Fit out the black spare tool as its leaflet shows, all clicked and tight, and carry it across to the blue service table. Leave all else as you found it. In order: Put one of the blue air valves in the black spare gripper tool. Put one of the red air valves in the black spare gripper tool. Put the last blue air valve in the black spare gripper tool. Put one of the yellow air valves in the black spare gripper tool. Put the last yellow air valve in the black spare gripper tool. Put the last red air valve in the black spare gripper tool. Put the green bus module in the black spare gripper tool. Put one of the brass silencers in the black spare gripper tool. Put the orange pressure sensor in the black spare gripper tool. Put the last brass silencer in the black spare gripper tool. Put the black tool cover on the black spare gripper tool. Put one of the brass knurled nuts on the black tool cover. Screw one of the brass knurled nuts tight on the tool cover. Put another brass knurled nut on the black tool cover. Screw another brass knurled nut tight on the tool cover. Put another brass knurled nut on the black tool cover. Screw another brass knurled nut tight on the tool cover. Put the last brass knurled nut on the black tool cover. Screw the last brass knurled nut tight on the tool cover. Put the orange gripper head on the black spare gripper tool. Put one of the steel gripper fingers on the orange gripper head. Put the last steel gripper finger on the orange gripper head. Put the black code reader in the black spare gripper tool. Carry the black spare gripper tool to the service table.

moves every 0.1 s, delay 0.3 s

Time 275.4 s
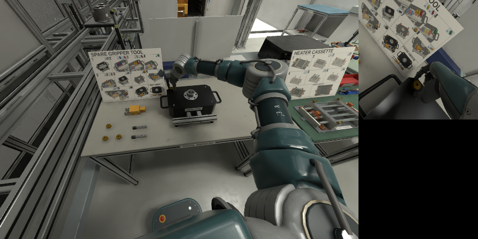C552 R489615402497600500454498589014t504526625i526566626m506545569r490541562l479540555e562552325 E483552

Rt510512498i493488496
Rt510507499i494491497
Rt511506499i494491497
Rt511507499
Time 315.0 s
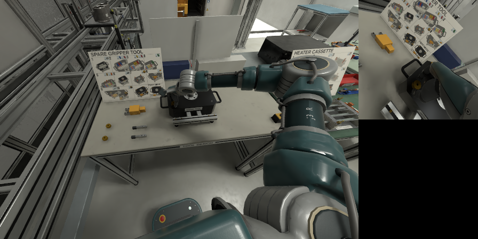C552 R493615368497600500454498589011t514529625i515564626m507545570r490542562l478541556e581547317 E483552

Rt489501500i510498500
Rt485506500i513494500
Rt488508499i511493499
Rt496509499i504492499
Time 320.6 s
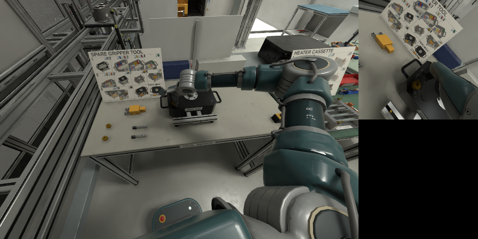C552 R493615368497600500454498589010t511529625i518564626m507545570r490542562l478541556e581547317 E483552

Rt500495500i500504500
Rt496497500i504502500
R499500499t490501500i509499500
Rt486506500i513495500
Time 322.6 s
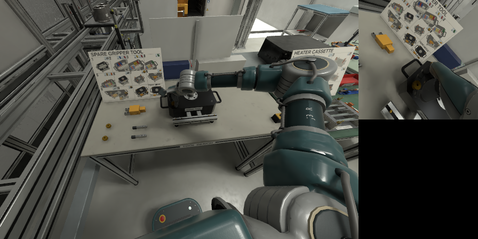C552 R493615368497600500454498589010t512529625i518564626m507545570r490542562l478541556e581547317 E483552

Rt498497500i502503500
Rt493499500i507501500
Rt487504500i512497500
Rt486507500i513493500
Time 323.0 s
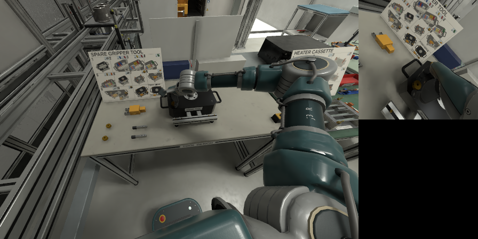C552 R493615368497600500454498589016t514525625i515567626m507545570r490542562l478541556e581547317 E483552

Rt492508499i509492499
Rt500510499i501491498
Rt508512499i495489497
Rt510512499i493488497
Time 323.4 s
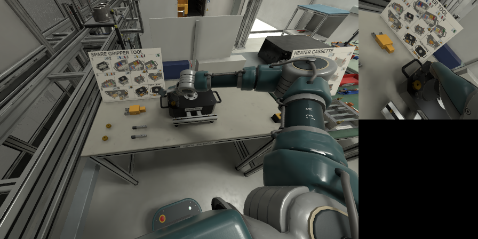C552 R493615368497600500454498589010t499529625i529563626m507545570r490542562l478541556e581547317 E483552

Rt511507500i494491498
hold
Rt512507499i495491497
Rt511508498i494491496
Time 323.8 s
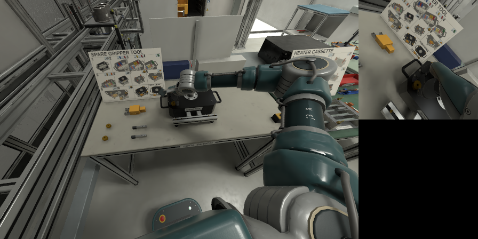C552 R493615368497600500454498589001t500535624i528558626m507545570r490542562l478541556e581547317 E483552

Rt512509497i493491496
Rt512510497i494490496
Rt511511496i494489496
Rt510512496
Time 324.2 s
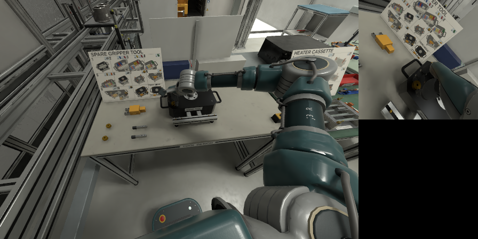C552 R493615369497600500454498589006t505532625i525561626m507545570r490542562l478541556e581547317 E483552

hold
Rt502499500i498501500
Rt500496500i499504500
Rt499496500i500504500
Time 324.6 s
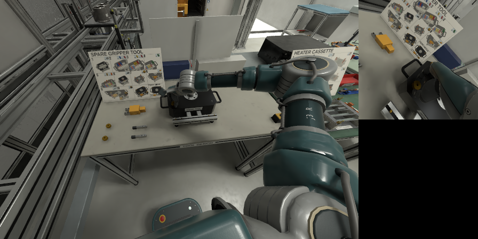C552 R493615368497600500454498589010t513529625i516564626m507545570r490542562l478541556e581547317 E483552

Rt495497499i505502499
Rt489501500i511499500
Rt486506500i514495500
Rt488508500i511493500
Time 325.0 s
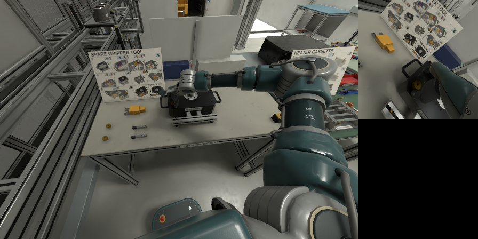C552 R493615368497600500454498589016t513525625i516568626m507545570r490542562l478541556e581547317 E483552

Rt496509499i503491499
Rt505511499i496489498
Rt510512499i493487497
Rt511507500i494490497
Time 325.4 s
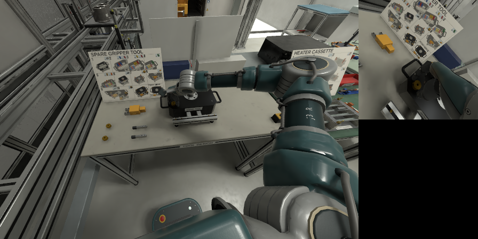C552 R493615368497600500454498589008t498530624i531562626m507545570r490542562l478541556e581547317 E483552

Rt511507500i495491497
Ri495491496
Rt511508498i494491496
Rt512508497i494491496
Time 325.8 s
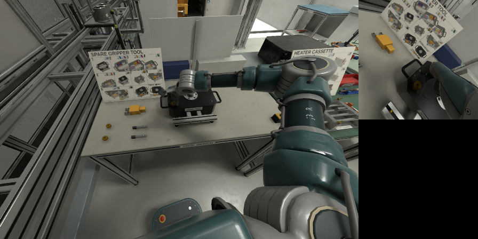C552 R493615368497600500454498589002t501534624i528559626m507545570r490542562l478541556e581547317 E483552

Rt512509497i493490496
Rt512510497i494489496
Ri495488496
Rt509513496i497488496
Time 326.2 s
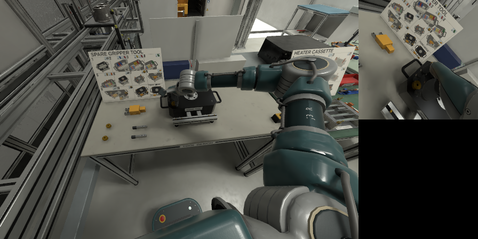C552 R493615368497600500454498589007t506531624i524562626m507545570r490542562l478541556e581547317 E483552

Rt503500499i497500499
Rt501497499i499503499
Rt500495500i500504500
Rt497497500i503503500
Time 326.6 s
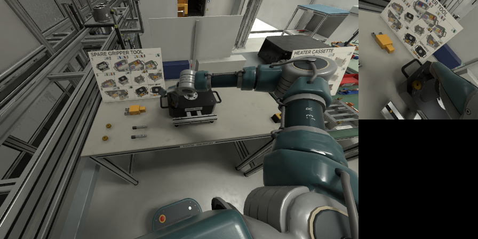C552 R493615368497600500454498589011t514529625i516564626m507545570r490542562l478541556e581547317 E483552

Rt491500500i508500500
Rt486505500i513496500
Rt487508500i513493500
Rt493508500i507492500
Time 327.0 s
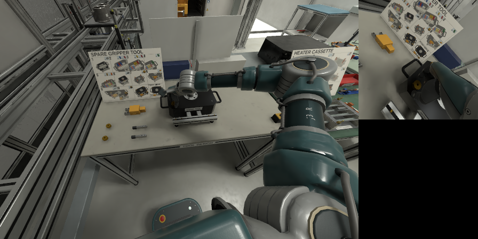C552 R493615368497600500454498589017t512525624i517568626m507545570r490542562l478541556e581547317 E483552

Rt502510500i499490499
Rt509512499i494488497
Rt510512498i493488496
Rt511507499i494491497
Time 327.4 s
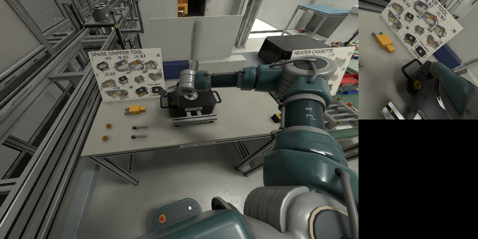C552 R493615368497600500454498589005t498532624i531560626m507545570r490542562l478541556e581547317 E483552

hold
Rt512506499i495491497
Rt512508498i494491496
Rt512509497i493491495
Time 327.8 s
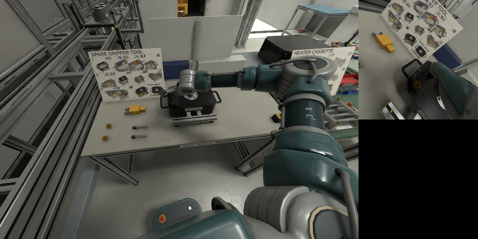C552 R493615368497600500454498589002t501535624i527559626m507545570r490542562l478541556e581547317 E483552

Rt512510497i494490496
Rt511511496i495489496
Ri496488496
Rt508513496
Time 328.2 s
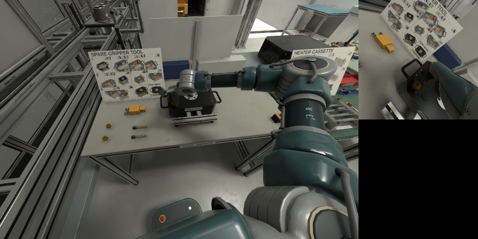C552 R493615368497600500454498589008t508530625i522563626m507545570r490542562l478541556e581547317 E483552

Rt501498500i498502500
Rt500495500i500505500
Rt498495500i501504500
Rt494498500i507501500
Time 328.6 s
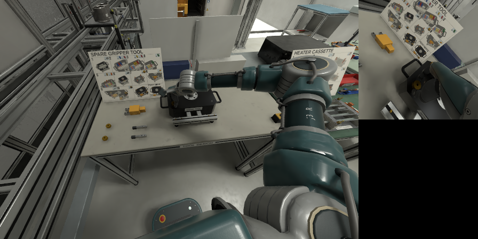C552 R493615368497600500454498589011t514529624i515564626m507545570r490542562l478541556e581547317 E483552

Rt488503500i512497500
Rt486507500i514493500
Rt490508500i509492500
Rt498509499i502492499
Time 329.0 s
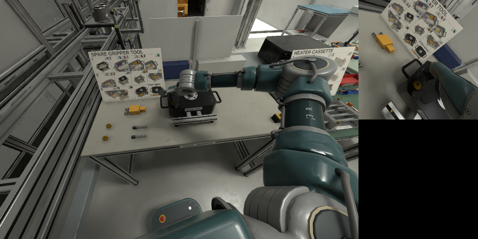C552 R493615368497600500454498589017t510524625i520568626m507545570r490542562l478541556e581547317 E483552

Rt506511499i495489498
Rt510512498i493488496
Rt511507500i494491497
hold
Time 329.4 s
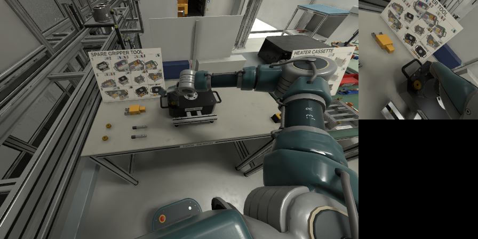C552 R493615368497600500454498589002t499534624i530559626m507545570r490542562l478541556e581547317 E483552

Rt511507499i494492497
Rt511508498i494491496
Rt512508497i494491496
Rt512510497i494490496
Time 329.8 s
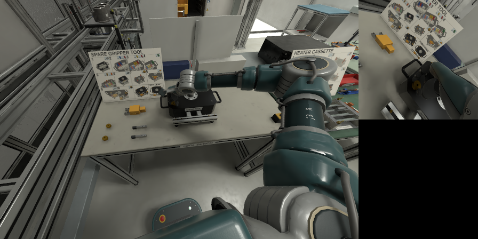C552 R493615368497600500454498589003t502534625i527559626m507545570r490542562l478541556e581547317 E483552

Rt511511497i494489496
Rt510512496
Rt508513496i498488496
Rt502499499i498501499
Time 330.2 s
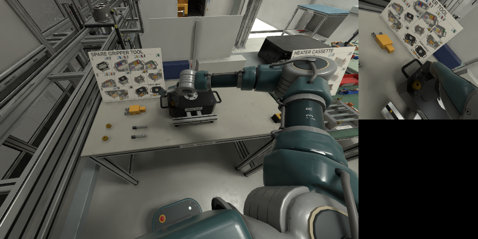C552 R493615368497600500454498589009t509530625i520563626m507545570r490542562l478541556e581547317 E483552

Rt501496500i499504500
Rt500495500i500504500
Rt496497500i504502500
Rt490501500i510499500
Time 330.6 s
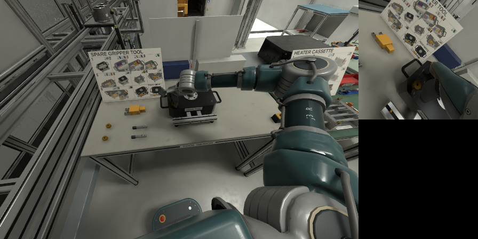C552 R493615368497600500454498589012t514528624i515565626m507545570r490542562l478541556e581547317 E483552

Rt486506500i513495500
Rt487508500i512493500
Rt494509499i505492499
Rt503510499i498490498
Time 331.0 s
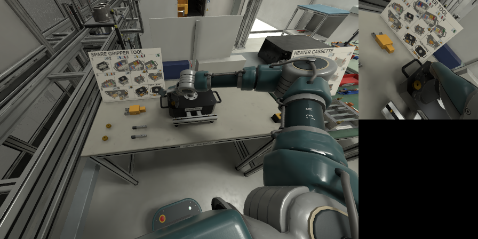C552 R493615368497600500454498589016t507525625i523567626m507545570r490542562l478541556e581547317 E483552

Rt510512499i494488497
Rt512507500i494490498
hold
Rt511506499i494491497
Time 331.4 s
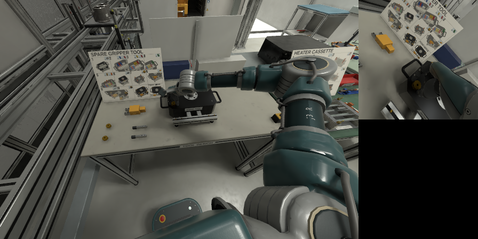C552 R493615368497600500454498589001t500535624i530558625m507545570r490542562l478541556e581547317 E483552

Rt511507498i494491496
Rt511508498i493491496
Rt511509497i493491495
Rt511510497i494490496
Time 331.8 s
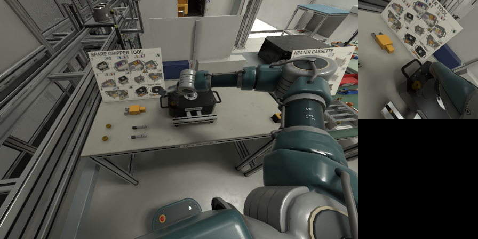C552 R493615369497600500454498589004t503533625i527560626m507545570r490542562l478541556e581547317 E483552

Rt511512496i496489496
Ri497488496
Rt504499500i497500500
Rt502497500i498502500
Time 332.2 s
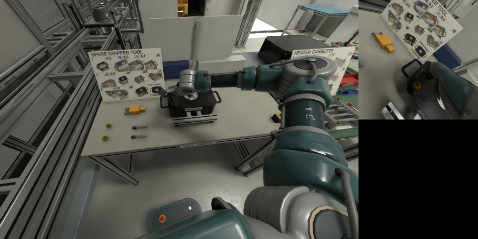C552 R493615368497600500454498589009t510530625i519563626m507545570r490542562l478541556e581547317 E483552

Rt501495500i500504500
Rt499497500i502503500
Rt492499500i507501500
Rt487504500i512497500
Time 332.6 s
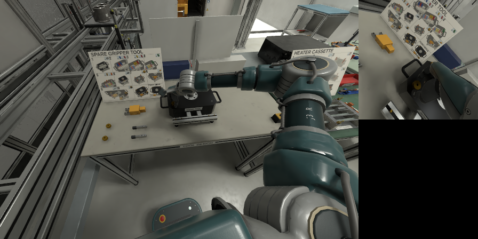C552 R493615368497600500454498589014t514527625i515566626m507545570r490542562l478541556e581547317 E483552

Rt486507500i513493500
Rt491508499i508492499
Rt500510499i501491498
Rt508512499i495489497
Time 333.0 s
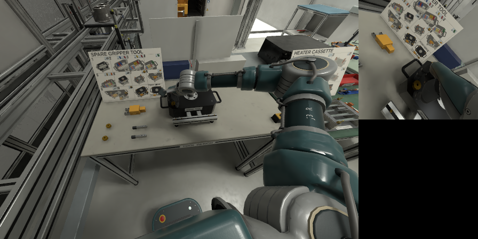C552 R493615368497600500454498589014t504526625i525566626m507545570r490542562l478541556e581547317 E483552

Rt510512499i493488497
Rt511507500i494491498
hold
Rt511507499i494491497
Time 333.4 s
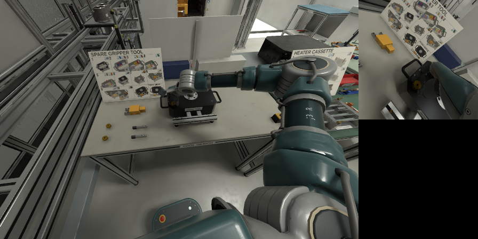C552 R493615368497600500454498589001t500535624i529558625m507545570r490542562l478541556e581547317 E483552

Rt511508498i494491496
Rt512509497i494491495
Rt512510496i494490495
Rt511511496i494489496
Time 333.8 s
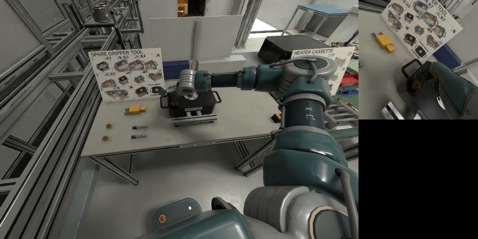C552 R493615369497600500454498589005t504533625i526560626m507545570r490542562l478541556e581547317 E483552

Rt510512496
hold
Rt502499500i498501500
Rt500495500i499504500
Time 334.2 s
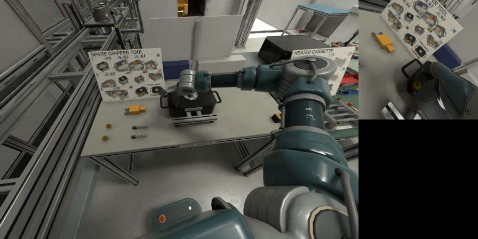C552 R493615368497600500454498589010t511529624i518564626m507545570r490542562l478541556e581547317 E483552

Ri500504500
Rt495497500i505502500
Rt489502500i510498500
Rt486506500i514494500
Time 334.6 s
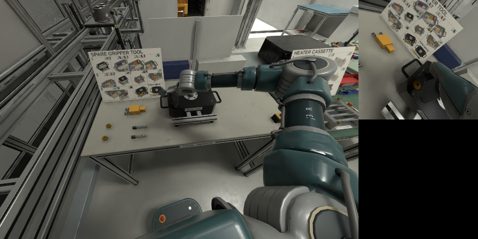C552 R493615368497600500454498589015t514526624i515567626m507545570r490542562l478541556e581547317 E483552

Rt488508500i511493500
Rt496509499i504492499
Rt505511499i497490498
Rt510513498i493487496
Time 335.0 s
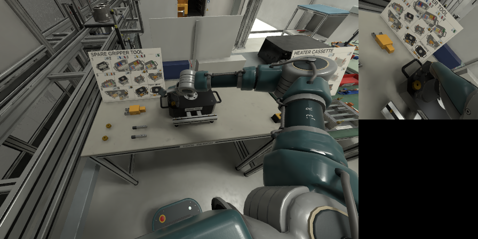C552 R493615368497600500454498589012t501528625i528564626m507545570r490542562l478541556e581547317 E483552

Rt511507500i494490497
Rt511506500i494491497
Rt511506499
Rt511507498i494491496
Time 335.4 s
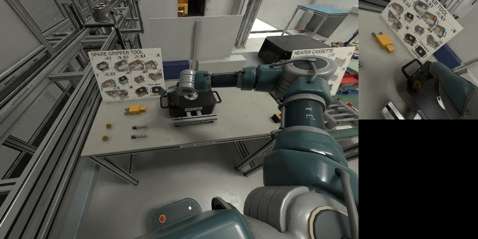C552 R493615368497600500454498589000t500536624i529558625m507545570r490542562l478541556e581547317 E483552

Rt512508498i494491496
Rt512509497i493490496
Rt512510497i494490496
R499500498i495488496
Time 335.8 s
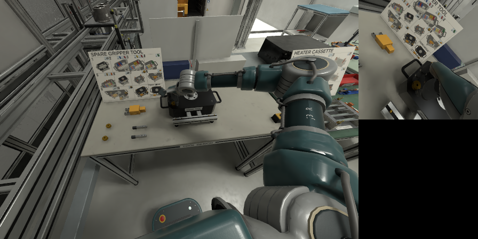C552 R493615368497600500454498589005t504532624i525561626m507545570r490542562l478541556e581547317 E483552

Rt509513496i497488496
Rt503499500i497500500
Rt501497500i499503500
Rt500495500i500504500
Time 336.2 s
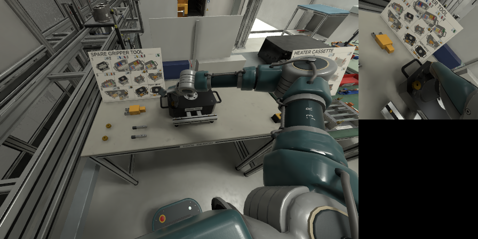C552 R493615368497600500454498589010t512529625i517564626m507545570r490542562l478541556e581547317 E483552

Rt497497499i503503499
Rt492500500i509500500
Rt487505500i513496500
Rt487508500i513493500
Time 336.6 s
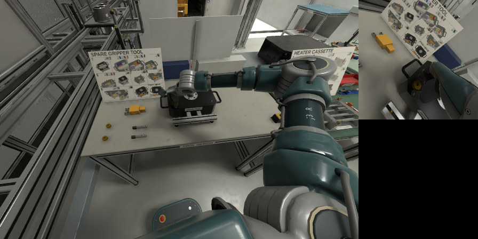C552 R493615368497600500454498589016t514525625i515567626m507545570r490542562l478541556e581547317 E483552

Rt493508499i507492499
Rt501510499i499491498
Rt508512499i494488497
Rt510512499i493488497
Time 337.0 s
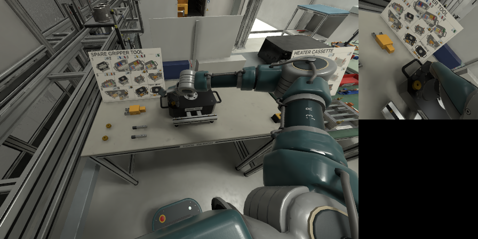C552 R493615368497600500454498589009t499530625i530563626m507545570r490542562l478541556e581547317 E483552

Rt511507500i495491498
Ri494492497
Rt512507499
Rt512508498i494491496
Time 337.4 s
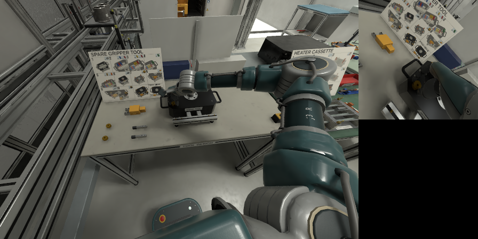C552 R493615368497600500454498589001t500535624i528558626m507545570r490542562l478541556e581547317 E483552

Rt512509497i494491496
Rt512510497i494490496
Rt511511496i494489496
Rt510512496i496488496
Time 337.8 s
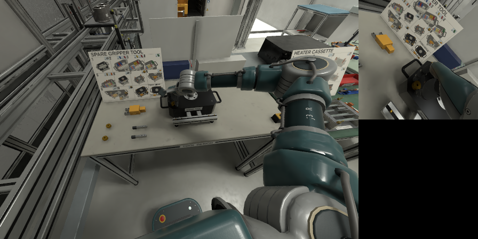C552 R493615368497600500454498589006t505531625i524561626m507545570r490542562l478541556e581547317 E483552

Ri498488496
Rt502498500i498502500
Rt500496500i499505500
Rt499496500i501504500
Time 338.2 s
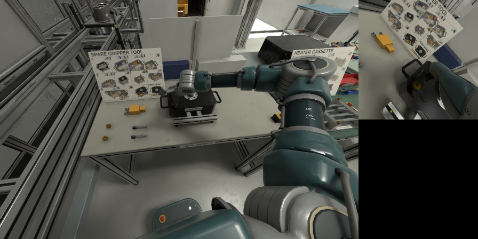C552 R493615368497600500454498589010t513529625i516564626m507545570r490542562l478541556e581547317 E483552

Rt494498500i506502500
Rt488502500i512497500
Rt485507500i513494500
Rt489508499i509492499
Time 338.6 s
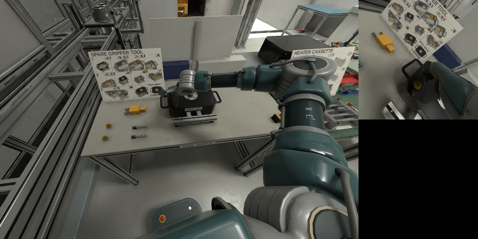C552 R493615368497600500454498589016t513525625i516568626m507545570r490542562l478541556e581547317 E483552

Rt498509499i502492499
Rt506511499i496489498
Rt510512499i493488497
Rt511507500i494491497
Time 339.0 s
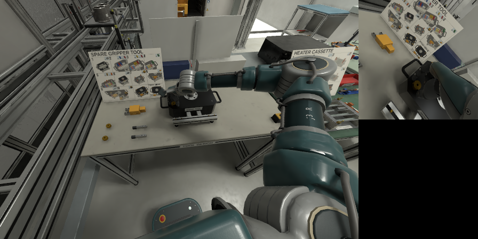C552 R493615368497600500454498589006t498531624i530561625m507545570r490542562l478541556e581547317 E483552

hold
Rt511507499i495491497
Rt511508498i494491496
Rt512509497i494491496
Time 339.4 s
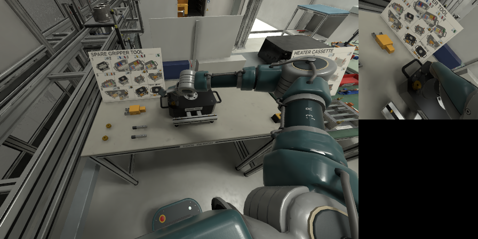C552 R493615368497600500454498589003t501534624i527559626m507545570r490542562l478541556e581547317 E483552

Rt512510497i494490496
Rt511511497i495489496
Rt510512496i496488496
Rt509513496
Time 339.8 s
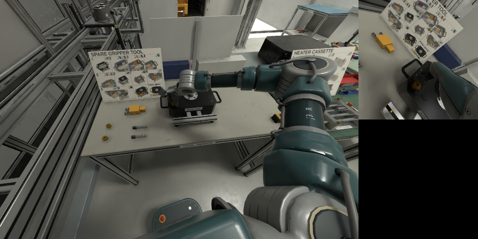C552 R493615368497600500454498589008t506531625i522562626m507545570r490542562l478541556e581547317 E483552

Rt503499500i498501500
Rt501496500i499504500
Rt500495500i499504500
Rt497497499i504502499
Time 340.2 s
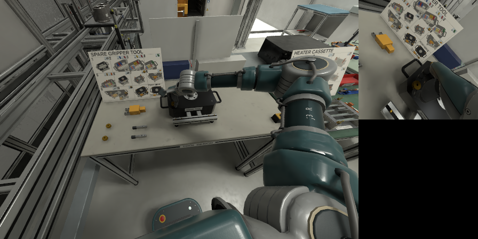C552 R493615368497600500454498589010t513529625i516564626m507545570r490542562l478541556e581547317 E483552

Rt490501500i509499500
Rt486506500i513495500
Rt487508500i512493500
R500500499t495509499i506492499
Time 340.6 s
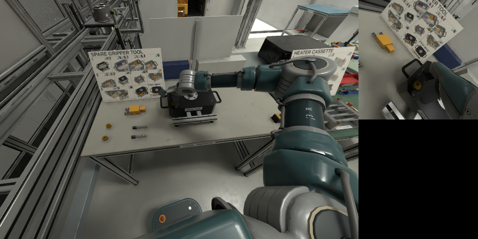C552 R493615368497600500454498589017t512524624i518568626m507545570r490542562l478541556e581547317 E483552

Rt503510499i498490498
Rt509512499i493488497
Rt511508500
Rt511507500
